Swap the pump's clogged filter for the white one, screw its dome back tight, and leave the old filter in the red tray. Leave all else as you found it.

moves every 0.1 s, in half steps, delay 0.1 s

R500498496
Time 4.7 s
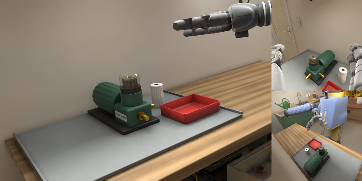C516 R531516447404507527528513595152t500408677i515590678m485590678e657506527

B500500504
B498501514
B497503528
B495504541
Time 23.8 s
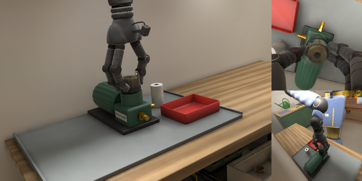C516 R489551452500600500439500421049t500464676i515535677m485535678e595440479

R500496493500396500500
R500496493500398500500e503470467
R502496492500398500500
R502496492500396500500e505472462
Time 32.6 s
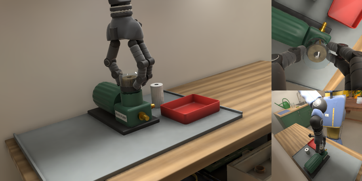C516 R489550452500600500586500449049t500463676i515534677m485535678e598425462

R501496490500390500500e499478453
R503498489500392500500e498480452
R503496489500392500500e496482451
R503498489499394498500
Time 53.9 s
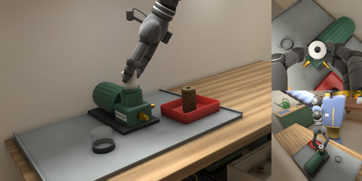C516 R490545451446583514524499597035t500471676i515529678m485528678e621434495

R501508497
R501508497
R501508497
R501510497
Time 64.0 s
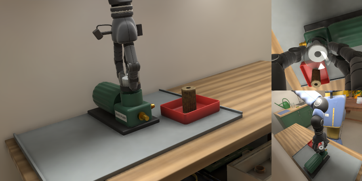C516 R489550451500600500475500597049t500464676i515536678m485536678e597432471

R501500497498536501500
R499502498498564501500
R499502498500590500500
R499500498499604498500
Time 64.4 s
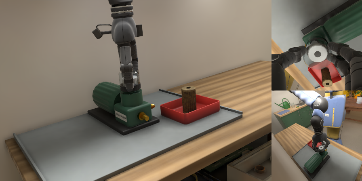C516 R489550451499600500511500599049t500464676i515536678m485536678e596435474

R499500498497604499500
R499502498500602500500
R502500499500602500500e488534522
R502500499500600500500
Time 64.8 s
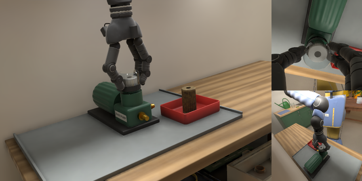C516 R488550451500600500578500563049t500464676i515536678m485535678e594442480

R502500499500600500500
R502500499500600500500
R502500499498600501500
R502500499500598500500e491532520
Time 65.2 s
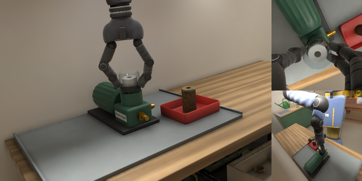C516 R488550452500600500600500492049t500464676i515536678m485535678e592449485

R502500499500598500500
R503500498500598500500
R503500498500594500500e497506502
R503500498502590499500e499494494
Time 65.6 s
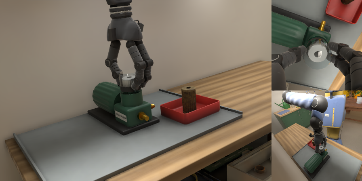C516 R488550452500600499568499427049t500464676i515536678m485535678e590455489

R503500498503586501500
R503500498501586502500e498510504
R503500498500586500500e500496496
R502500496500588500500
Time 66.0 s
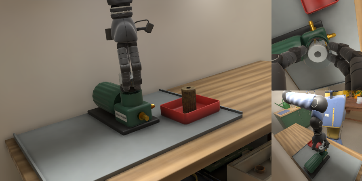C516 R489550452500600500509500400049t500464676i515536678m485535678e591455489

R502500496500588500500e496504500
R502500496500588500500e499492491
R502500496502594499500
R502500496502594499500e494510501
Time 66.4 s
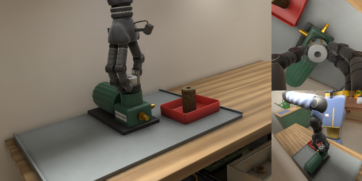C516 R489550452500600500444500417049t500464676i515536678m485535678e591454489

R501500497500590500500e498496497
R502500496500588500500
R500500496500588500500e493514504
R500500496502586499500e496496490
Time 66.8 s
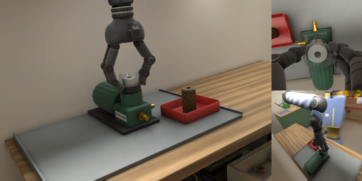C516 R489551452500600499404499473049t500464676i515536678m485535678e591455490

R500500496502588499500e496498493
R500500496500594500500
R499500498500586500500
R499500498500552500500
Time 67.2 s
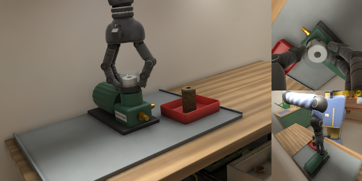C516 R489551452499600500408500539049t500464676i515536678m485535678e591456490

hold
hold
Rt500530490i500476493m500477494e496496493
Rt500515496i500488497m500489497
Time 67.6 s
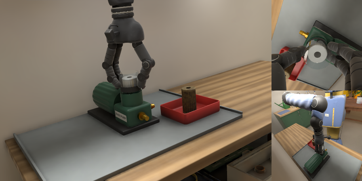C516 R489551452499600500415500553049t500464676i515536678m485535678e590458491

R501498497t500499500i500500501m500500501e499488491
Rt500499500i500502500m500502500e499490491
R501498497500496500500t500498500i500503500m500503500
R502498499500482500500t500497500i500504500m500504500e497494492
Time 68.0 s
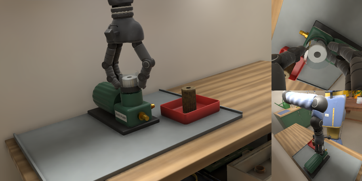C516 R489551452500600500415500552053t500461676i515538678m485537678e591455490

R502498499500464500500t500494500i500506500m500506500
R500496496500438500500t500494500
R500496496500414500500t500496500
R501498497500406500500i500501500e501478483
